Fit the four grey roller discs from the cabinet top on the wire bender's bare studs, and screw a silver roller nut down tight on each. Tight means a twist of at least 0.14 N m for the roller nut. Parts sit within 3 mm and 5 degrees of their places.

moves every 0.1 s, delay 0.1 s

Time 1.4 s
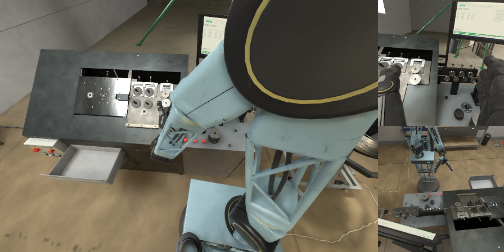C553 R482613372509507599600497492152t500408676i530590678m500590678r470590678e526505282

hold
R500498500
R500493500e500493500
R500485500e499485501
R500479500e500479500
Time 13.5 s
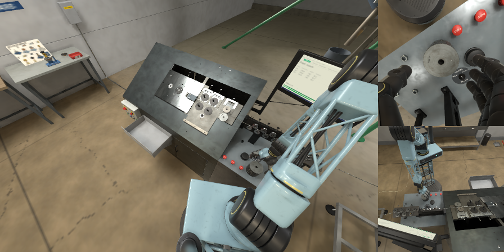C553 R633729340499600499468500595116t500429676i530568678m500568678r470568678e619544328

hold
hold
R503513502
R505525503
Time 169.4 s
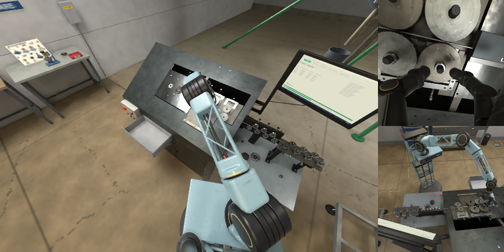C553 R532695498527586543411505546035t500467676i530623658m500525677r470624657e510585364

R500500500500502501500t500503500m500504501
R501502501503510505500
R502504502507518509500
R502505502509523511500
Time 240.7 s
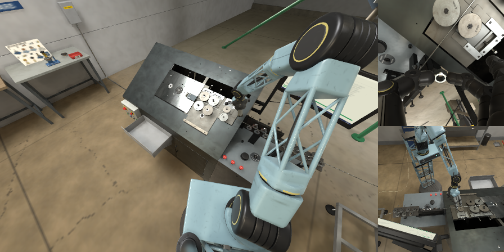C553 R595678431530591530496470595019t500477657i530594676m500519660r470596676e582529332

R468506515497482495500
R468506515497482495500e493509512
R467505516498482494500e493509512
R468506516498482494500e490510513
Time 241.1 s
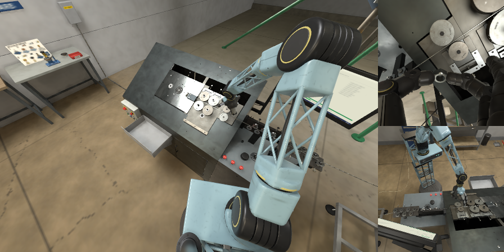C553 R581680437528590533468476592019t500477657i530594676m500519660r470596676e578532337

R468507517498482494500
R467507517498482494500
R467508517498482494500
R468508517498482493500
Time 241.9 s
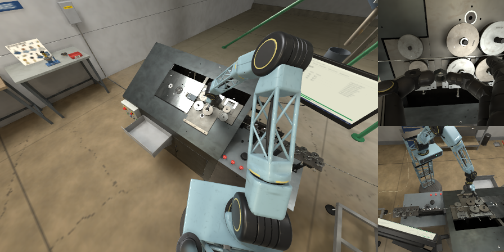C553 R552687452526587543422493562019t500477657i530594676m500519660r470596676e567543349

R468509519499483492500
R467509518499483492500
R468510518499483492500
R469511519500483492500
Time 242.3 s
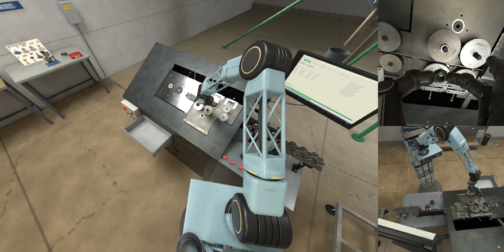C553 R538691460524585547408505539019t500477657i530594676m500519660r470596676e561550355

R469512520500483491500e483521514
R470513520500483491500
R473515522500484491500
R479517521500485490500
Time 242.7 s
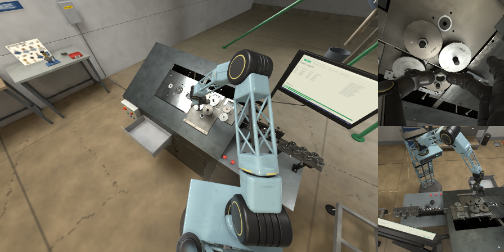C553 R524696468523582552403518514019t500477657i530594676m500519660r470596676e553559361

R485518519500487491500
R492517516500489492500
R499515512500491494500
R502512509499494495500
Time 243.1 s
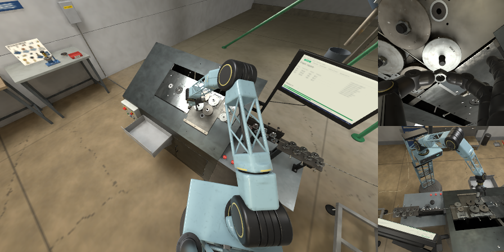C553 R517704477523580556405531495019t500477657i530594676m500519660r470596676e547569366

R501507504500497497500
hold
R500499499500499500500
hold
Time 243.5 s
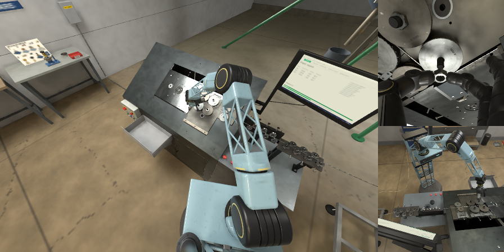C553 R517707479524579557407536489019t500477657i530594676m500519660r470596676e545573368

hold
R502505501500500501500t500505499m500490495r500499501
R503508501500499501500
R503508501499499501500e507506503
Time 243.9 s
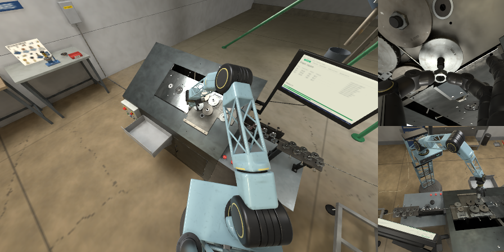C553 R518708479523579557407535489019t500477657i530594676m500519660r470596676e546573368

R502506501
R502504501
R501503502501501501500
R501502501503506503500
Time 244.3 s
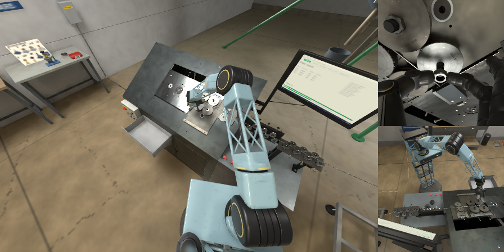C553 R519711480522580556407534487019t500477658i530594676m500519660r470595677e547575369

R501501501505513506500
R501501501508522510500
R501501501510529514500
R501501501512533516500e489509503
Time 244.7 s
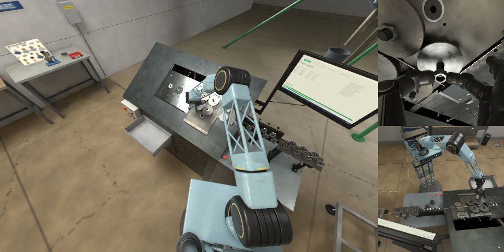C553 R519711480526578558404526508019t500477658i530594676m500519660r470595677e544576370

R501501501513535516500
R501501501513537517500
R501501501514540519500
R501501501516543520500e491515504
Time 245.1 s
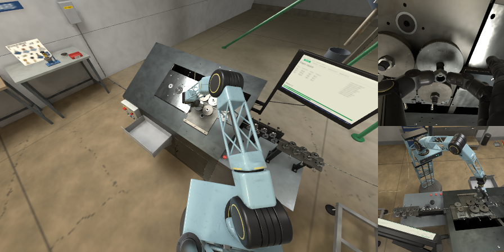C553 R519711480536575555419497558019t500477658i530594676m500519660r470595677e539580370

R501501501516544520500
R501501500514541519500
R501499499509525512500
R500497498504509504500
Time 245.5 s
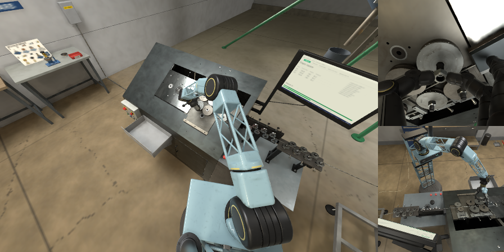C553 R519711480546577545474463589019t500477658i530594676m500519660r470595677e535586372

R500497498
hold
hold
Rt500503501i500502499m500493498r500502499
Rt500490512i500510495m500509512r500509495
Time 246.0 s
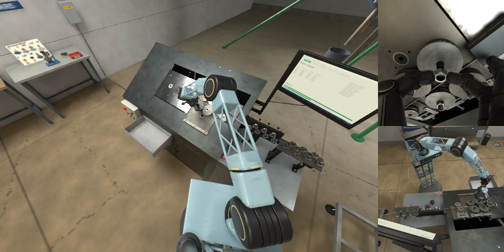C553 R519711480546577544483460590019t500477658i530594676m500519660r470595677e535586371

Rt500460522i500517491m500539521r500520488
Rt500438516i500522487m500557517r500521487
Rt500443505i500516489m500553505r500519487
Rt500468498i500514489m500531498r500513490
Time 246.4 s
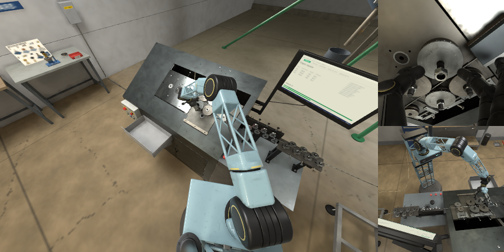C553 R519710480546577544483459590087t500444679i530611668m500554681r470612667e535586372

Rt500488497i500508493m500516497
Rt500495499m500509498
Rt500495499
R498494504501498502500t500495498
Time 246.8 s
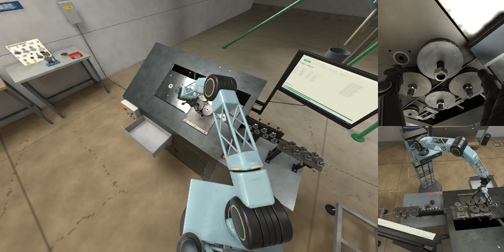C553 R519710480546577544483459590152t500412677i530624658m500588679r470624657e535586372

R495484512504494507500
R494477518507492510500t500499499
R495474520508491512500e523478495
R493480518506493510500
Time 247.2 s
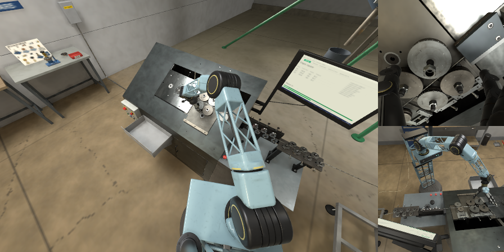C553 R517705485537578551480453586152t500408676i530625657m500590678r470625657e538580370

R493489514
R493497509
hold
R500499501
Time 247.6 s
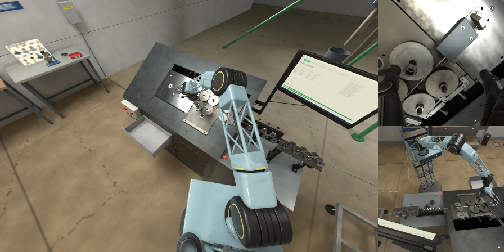C553 R513699491527578557479447582152t500408676i530625657m500590678r470625657e542578370

hold
hold
hold
hold
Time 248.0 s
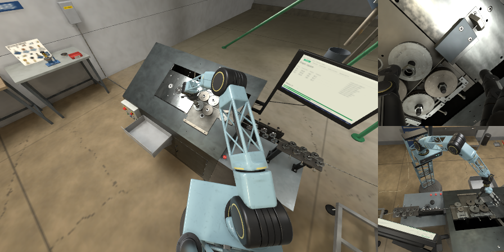C553 R513699491527578557479447582152t500408676i530625657m500590678r470625657e542578370

R500500500
hold
R499500500
hold
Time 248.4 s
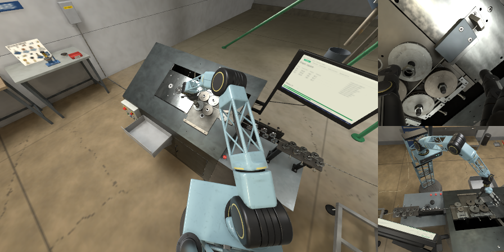C553 R513699491527578557479447582152t500408676i530625657m500590678r470625657e542578370

hold
R489499511
R480497522
R487491528
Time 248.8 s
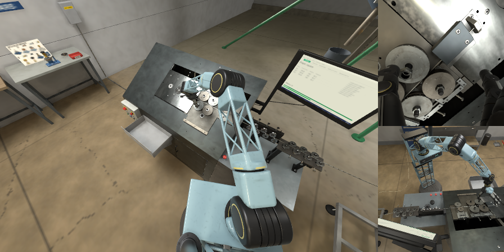C553 R510699494527578557479447582152t500405674i530625657m500590678r470625657e541580371

R506485527t500503502
R524485514
R532489499t500501501e520485498
R527498483e519476494
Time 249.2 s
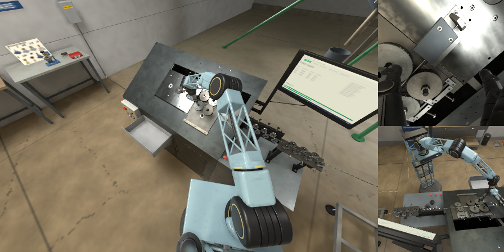C553 R513694502527578557480447582152t500410677i530625657m500590678r470625657e541586372

R513509472t500497498e510476492
R493515473t500494497
R477516483
R469511501t500495498
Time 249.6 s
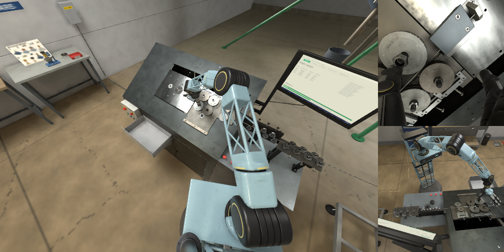C553 R516697494527577557478447582152t500408676i530625657m500590678r470625657e545578371

R471502517
R487492526
R507486527t500504502
R524486514t500503501
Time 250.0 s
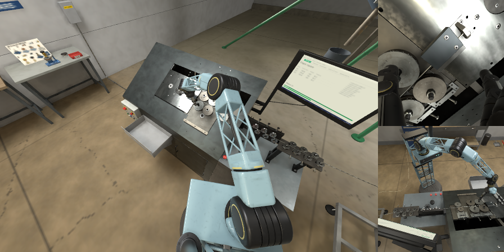C553 R508697500527578556479447583152t500404675i530625657m500590678r470625657e539586372

R533489499t500503501e522484497
R529498482e520476494
R514508472t500497499e509476492
R492515474t500495498e495487495
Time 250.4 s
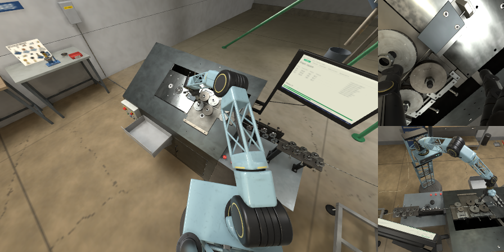C553 R518694499527578557480446582152t500411677i530625657m500590678r470625657e545582372

R476516484t500496498e486502499
R469510501t500497499
R473502517
R489491526t500504502
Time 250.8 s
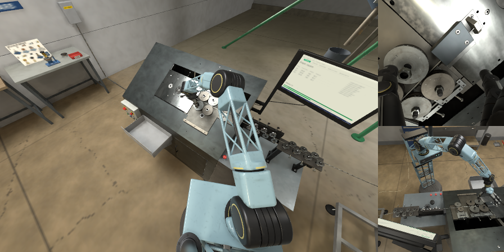C553 R510699495527578557479447582152t500402674i530625657m500590678r470625657e542581371

R507486526t500505502
R524485515t500505502
R532489499
R527499482e520476494
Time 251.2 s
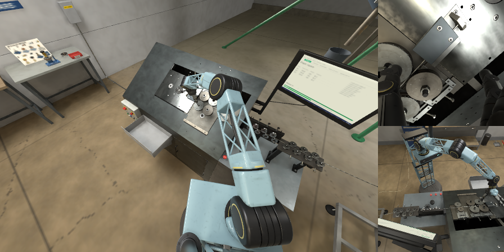C553 R514694503527578557480447582152t500410677i530625657m500590678r470625657e541587373

R513508472t500497499
R492514475t500496498
R476516484
R469511501t500496498
